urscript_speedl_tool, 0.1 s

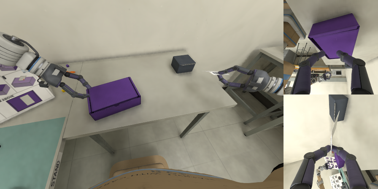R 375 314 381, -73 22 65, 0 95 -31, 0, tips 0 -6 145, 0 6 145. L -237 332 294, 57 82 8, -18 3 98, 30, tips 0 24 146, 0 -23 147. Base. Head -9 50. Camera 1272, 0 77 63, 100 0 0

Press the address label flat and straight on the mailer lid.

speedl(in_tool([-0.170, 0.001, 0.156, -0.06, -0.16, -0.06]), a=5) # right
rq_move(255) # right
set_thumb([0.000, 0.000, 0.000]) # right
set_index([0.000, 0.000, 0.000]) # right
speedl(in_tool([-0.019, 0.033, 0.013, 0.00, -0.02, -0.14]), a=5) # left
rq_move(215) # left
set_thumb([0.000, -0.013, 0.000]) # left
set_index([0.000, 0.015, 0.000]) # left
set_base([0.000, 0.000, 0.00])
set_head([0.00, 0.00])
